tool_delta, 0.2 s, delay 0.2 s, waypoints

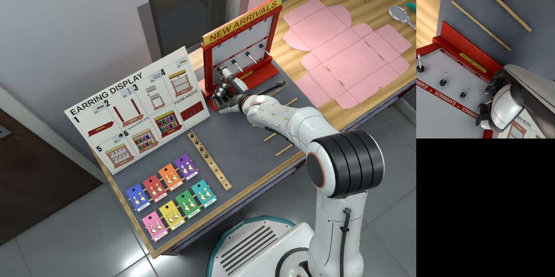R 44 964 622, -55 4 83, 2 100 -3, 19, tips 23 35 155, 25 90 157, 9 62 105, -14 57 94, -30 55 84. Base. Camera 1096, 0 93 36, 100 0 0

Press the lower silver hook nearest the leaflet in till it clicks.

R498510509497499499487t502517501i501500499m500500499r500500500l500500500 B500500500
